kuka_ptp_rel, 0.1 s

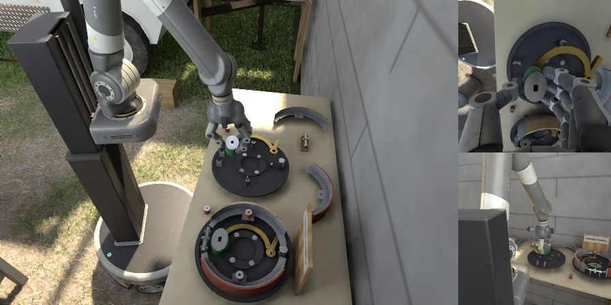R joints 22 4 -1 135 -5 39 -30, 423 -145 143, 14 -1 -99, 98 -13 14, 41, tips 0 -32 175, 30 23 178, 0 32 178, -30 23 178. Torso joints 770. Base. Camera 367 -839 827, 5 69 -73, 100 -7 0

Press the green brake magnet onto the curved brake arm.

PTP_REL {A1 -0.28, A2 0.96, A3 -0.14, A4 0.34, A5 0.12, A6 -1.50, A7 2.72}
GRIP(26.1)
